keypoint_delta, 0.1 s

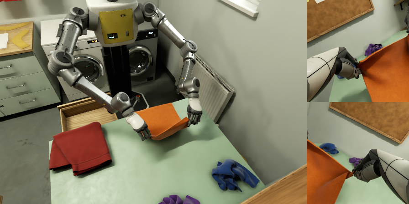R 1 788 449, 36 90 -24, 49 -41 -77, 0, tips 19 50 133, 28 58 137, 6 47 131, -11 51 131. L 253 811 553, -8 90 -43, -20 41 89, 0, tips 19 -52 133, 28 -60 137, 5 -41 130, -11 -51 132. Base. Camera 1748, 3 75 66, 100 -5 0

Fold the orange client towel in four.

R493500515500500501500500501t505536478i491470486m499495497 L493500516499500501499501501t505464477i490531485m499501498r500500500 B515500499
